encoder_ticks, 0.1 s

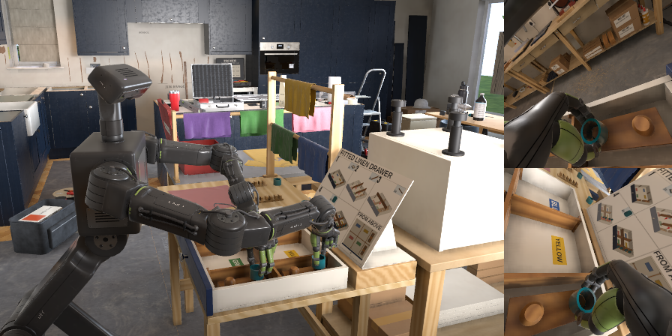R joints 75 27 -75 58 98 -60 -42, 620 -120 82, 0 0 -100, 43 90 0, 35, tips 15 20 124, 24 70 126, 6 70 125, -10 43 56, -22 42 51. L joints 82 5 -96 92 62 -51 35, 429 -160 80, 0 0 -100, -50 87 0, 35, tips 14 -20 124, 24 -71 125, 6 -69 125, -10 -43 56, -22 -42 51. Torso joints 376. Base. Camera 265 -1293 717, 12 95 -28, 99 -13 0
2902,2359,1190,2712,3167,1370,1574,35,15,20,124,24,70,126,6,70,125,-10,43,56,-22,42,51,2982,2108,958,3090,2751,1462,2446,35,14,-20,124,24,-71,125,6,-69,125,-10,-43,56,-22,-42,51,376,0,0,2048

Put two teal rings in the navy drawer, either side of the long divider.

2895,2356,1191,2707,3166,1375,1568,20,16,34,121,23,62,124,6,62,123,-10,44,56,-21,42,51,2978,2109,951,3088,2745,1469,2448,20,17,-35,122,22,-61,122,6,-64,123,-10,-43,56,-22,-42,51,376,0,0,2048
